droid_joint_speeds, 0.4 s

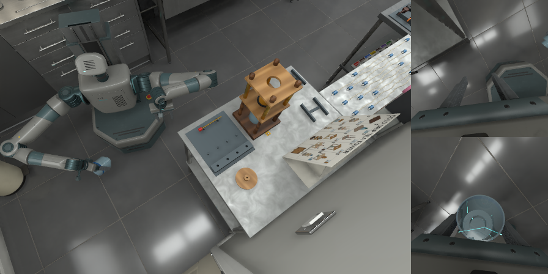R joints 85 56 -99 124 -84 67 -84, 450 -202 324, -14 32 -94, -55 -81 -19, 100. L joints 128 64 -87 133 -52 105 -105, 352 310 635, 0 0 -100, 0 -100 0, 73. Torso joints 142. Base. Camera 1045 360 1901, -37 12 -92, 25 97 2

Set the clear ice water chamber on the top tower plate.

[0.43, -0.35, 0.14, 0.25, -0.13, 0.28, 0.38, 0.30, 0.00, 0.00, 0.00, 0.00, 0.00, 0.00, 0.00, 0.43, 0.001, 0.000, 0.000, 0.000]
